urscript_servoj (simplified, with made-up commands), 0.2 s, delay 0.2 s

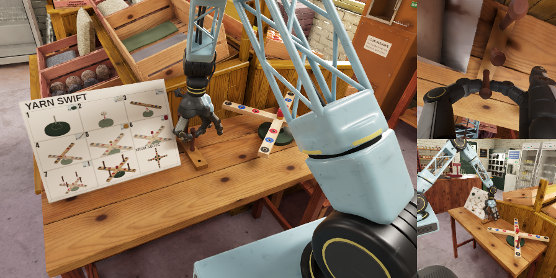R joints -18 40 -20 108 25 37 53, 693 46 81, -1 3 -100, 34 -94 -4, 10, tips 0 -19 157, 30 103 174, 0 14 159, -30 103 172. Torso joints 515. Base. Camera -56 326 705, 72 -33 -62, -37 -93 6
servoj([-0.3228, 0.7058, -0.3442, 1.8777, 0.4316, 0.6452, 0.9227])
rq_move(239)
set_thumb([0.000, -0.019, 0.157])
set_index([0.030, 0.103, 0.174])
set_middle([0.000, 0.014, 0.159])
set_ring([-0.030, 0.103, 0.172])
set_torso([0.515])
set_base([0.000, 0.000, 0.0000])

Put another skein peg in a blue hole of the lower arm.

servoj([-0.3329, 0.6401, -0.3771, 1.8694, 0.3949, 0.7198, 0.9399])
rq_move(255)
set_thumb([0.000, -0.009, 0.152])
set_index([0.030, 0.109, 0.169])
set_middle([0.000, -0.003, 0.150])
set_ring([-0.030, 0.095, 0.176])
